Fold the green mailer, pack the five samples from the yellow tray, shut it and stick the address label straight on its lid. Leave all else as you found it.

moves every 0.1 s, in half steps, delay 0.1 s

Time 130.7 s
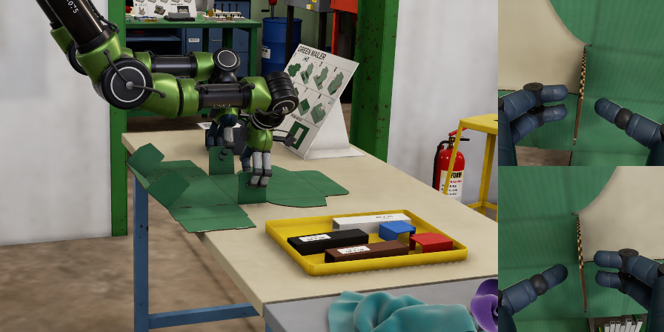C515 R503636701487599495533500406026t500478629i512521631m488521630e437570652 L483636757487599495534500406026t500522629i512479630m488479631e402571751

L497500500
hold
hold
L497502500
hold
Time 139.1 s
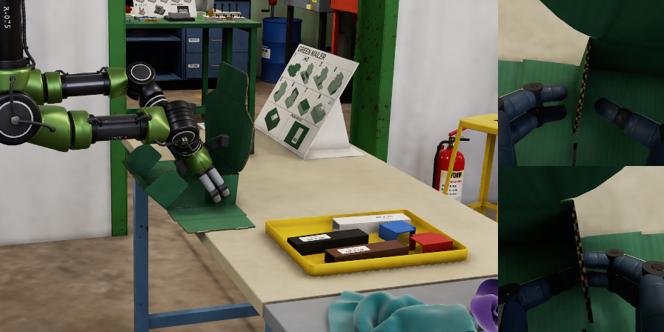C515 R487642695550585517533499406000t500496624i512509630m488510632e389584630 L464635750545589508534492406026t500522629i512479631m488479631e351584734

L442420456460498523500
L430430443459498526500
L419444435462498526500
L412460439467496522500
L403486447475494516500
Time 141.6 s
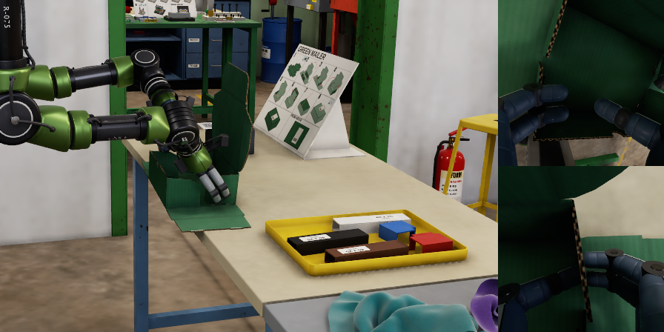C515 R487642695550585517533499406000t500496624i512509630m488510632e389584630 L457628740524593474544465417025t500522629i512479631m488481629e356584736

L524520509
L516518505m500495503
Lm500494504
Lm500493504
Lm500492505
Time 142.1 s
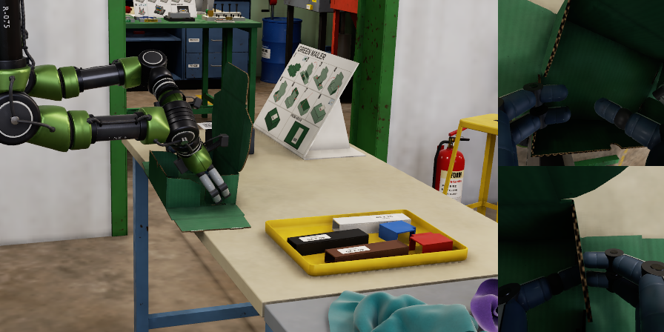C515 R487642695550585517533499406000t500496624i512509630m488510632e389584630 L461629742524594475545466417024t500522629i512479631m488483628e360584738

Lm500491505
Lm500490506
L502516499
L506518495496506498500m500490505
L512520493496510498500m500490505
L511524492495510496500m500490505
L508516494496508495500m500499500
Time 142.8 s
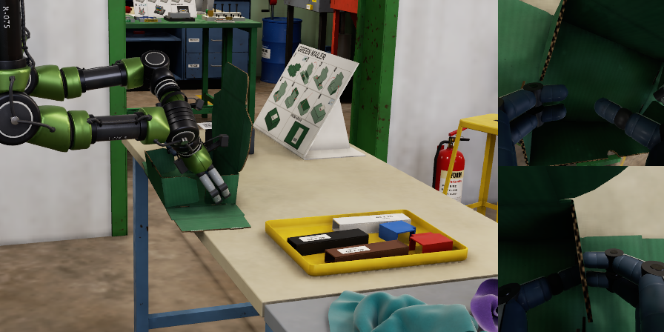C515 R487642695550585517533499406000t500496624i512509630m488510632e389584630 L462631741523594474543466416028t500522629i512479631m488475633e362584738

L499514496m500505497
L498512497m500506496
L497508500500500500500
hold
hold
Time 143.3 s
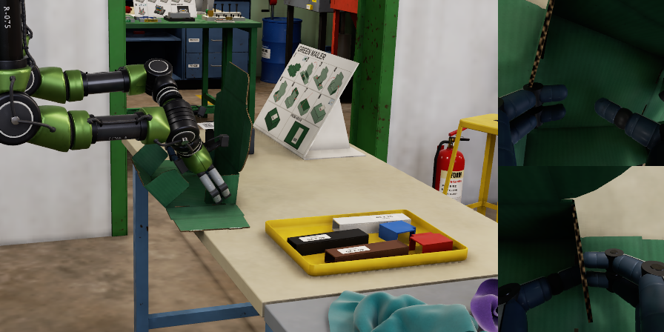C515 R487642695550585517533499406000t500496624i512509630m488510632e389584630 L463634740523593472539464415027t500522629i512479631m488478631e363584739

hold
hold
hold
L500498500
hold
L502498499
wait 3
L495480504500502500500
L489460508500504500500
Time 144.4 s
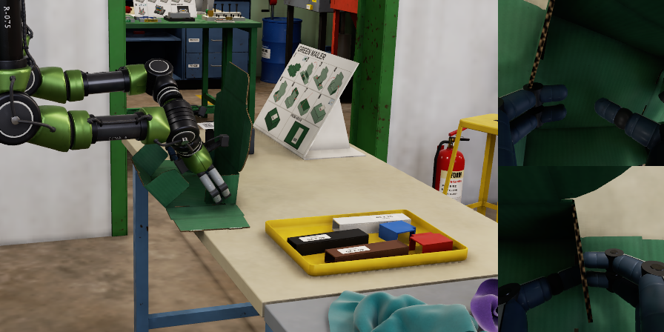C515 R487642695550585517533499406000t500496624i512509630m488510632e389584630 L463634740523593472539464415026t500522629i512479631m488478631e363584739

L478444511500506500500
L469442508
L460452503
L453468498
L455486494
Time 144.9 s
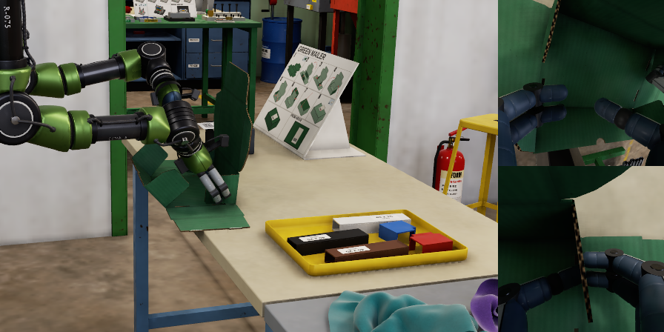C515 R487642695550585517533499406000t500496624i512509630m488510632e389584630 L456622741523593471537464414026t500522629i512479631m488478631e359584737

L461500492
L481510494
L499516498
L519518506
L530518507
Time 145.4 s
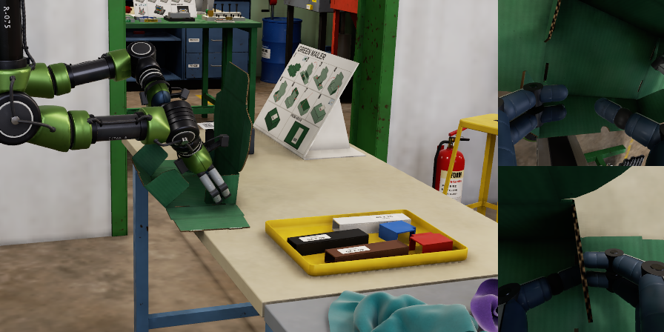C515 R487642695550585517533499406000t500496624i512509630m488510632e389584630 L453624741523593471537464414026t500522629i512479631m488478631e356584736

L536516511
L537518510
L534518509
L530520507
L525518506
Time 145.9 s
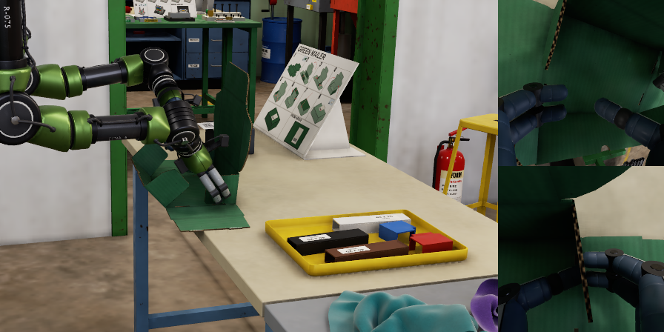C515 R487642695550585517533499406000t500496624i512509630m488510632e389584630 L461628743522593471537464414026t500522629i512479631m488478631e363584739

L522518506
hold
hold
hold
L495492516500502500500
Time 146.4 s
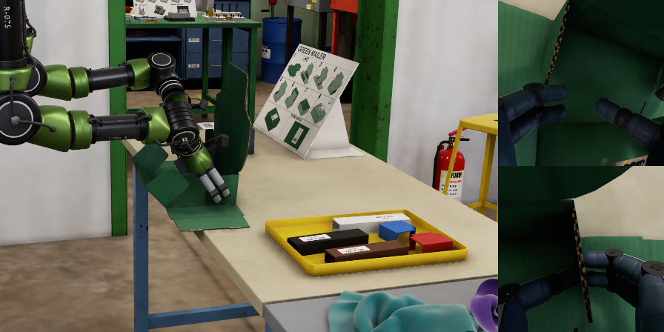C515 R487643695550585517533499406000t500496624i512509630m488510632e389584630 L464630744523593471537464414026t500522629i512479630m488478631e366583740

L490484533497506502500
L474488552489518506500
L459498556484528509500
L445510543484528509500
L438514521488520507500
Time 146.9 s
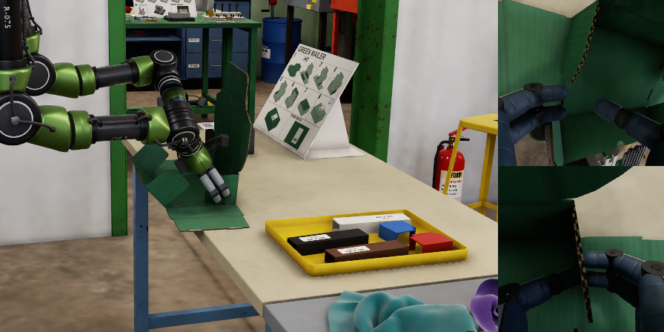C515 R487643695550585517533499406000t500496624i512509630m488510632e389584630 L459629752516592463529460413026t500522629i512479631m488478631e369583744

L434518499492512503500
L436516485
L444514479497502500500
L459510476496500501500
L484500472493500500500
